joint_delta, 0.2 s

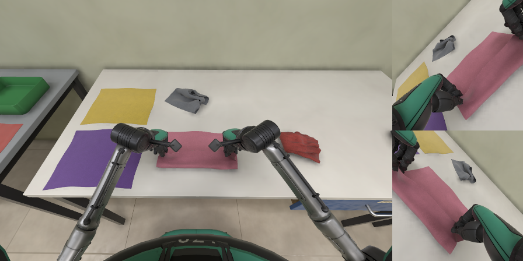R joints 5 24 -26 124 12 -85 23, 392 -114 855, -13 -2 -99, 97 21 -13, 0, tips 12 52 123, 21 46 124, 3 54 128, -13 46 122, -28 49 109. L joints -1 12 -18 123 5 -85 12, 395 120 848, -12 2 -99, -97 20 12, 0, tips 15 -46 125, 22 -53 127, 5 -50 126, -12 -47 122, -28 -49 109. Torso joints 311. Base. Head 0 49. Camera 104 0 1359, 61 0 -79, 0 -100 0

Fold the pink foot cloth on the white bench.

R531486496458515480490500t508533480i497480490m502481490l500500500 L537510489465523475513500t506461477i496527487m500513493r500500500l500500500 B500500500
